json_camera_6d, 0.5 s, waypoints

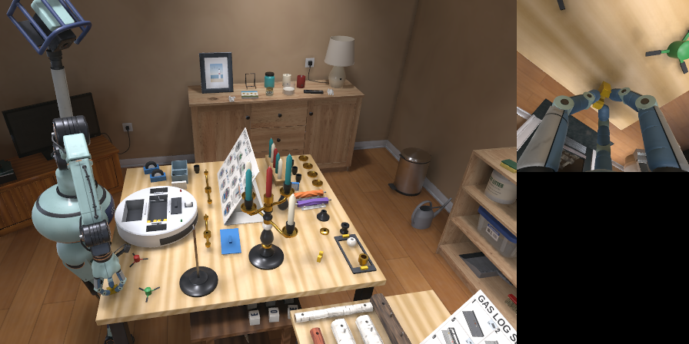R -510 402 1313, -2 84 54, 44 49 -75, 18, tips 0 -13 147, 15 10 147, -16 11 147. Base. Camera 1080, 2 -85 -53
{"arm": {"position": [-0.510, 0.402, 1.313], "rotation": [0.898, -0.223, 0.379, 0.439, 0.495, -0.750], "gripper": 0.018, "thumb": [0.000, -0.013, 0.147], "index": [0.015, 0.010, 0.147], "middle": [-0.016, 0.011, 0.147]}, "base": [0.000, 0.000, 0.000]}

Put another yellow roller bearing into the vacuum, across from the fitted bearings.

{"arm": {"position": [-0.503, 0.347, 1.321], "rotation": [0.910, -0.210, 0.358, 0.415, 0.499, -0.761], "gripper": 0.003, "thumb": [0.000, -0.002, 0.142], "index": [0.012, 0.002, 0.144], "middle": [-0.012, 0.002, 0.144]}, "base": [0.000, 0.000, 0.000]}
